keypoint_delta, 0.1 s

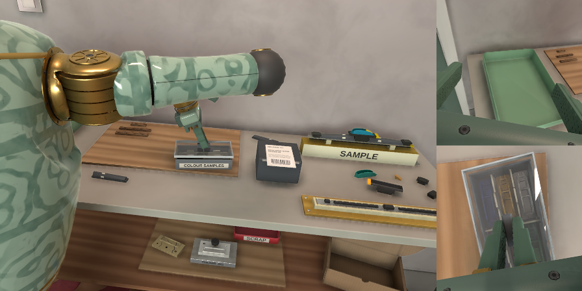R -23 447 817, 38 92 2, 6 0 -100, 10. L -791 188 740, 42 41 81, 87 6 -49, 110. Base. Camera 522, 2 49 87, 100 -4 0

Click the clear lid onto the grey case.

R500501500500500489499500510 B500500500
